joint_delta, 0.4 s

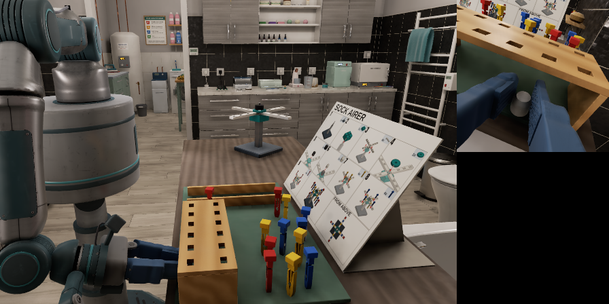R joints 104 84 77 82 76 19, 124 -600 38, 95 -19 -27, -19 -98 0, 20. Torso joints 337. Base. Camera -20 -1060 413, 43 85 -31, 89 -46 -1

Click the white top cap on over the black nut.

R536495498463513505480
